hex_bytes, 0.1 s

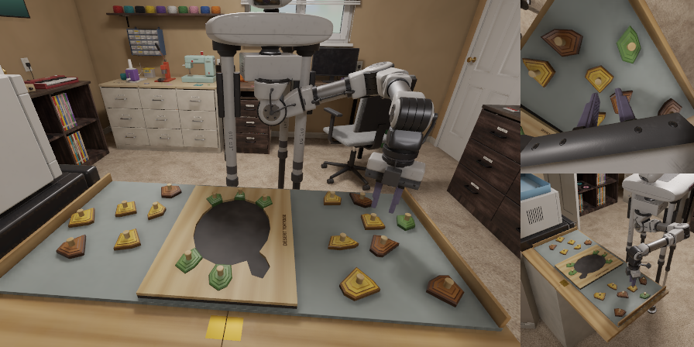R 306 362 506, 0 100 0, 84 0 -54, 29. Base. Camera 449, 0 48 88, 100 -1 0

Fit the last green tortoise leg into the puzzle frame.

8988DB8207F680066EBD3800800800
